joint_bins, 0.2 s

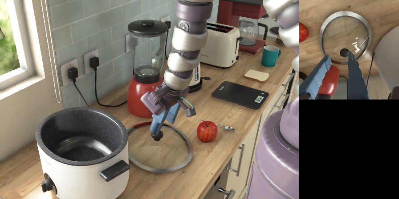R joints 12 15 1 33 -4 -6 -4, 506 -94 91, 32 -4 -95, 11 99 0, 69. Torso joints 416. Camera 19 685 761, 47 -72 -52, -83 -55 1

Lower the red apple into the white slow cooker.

142 123 130 130 119 132 123 166 128
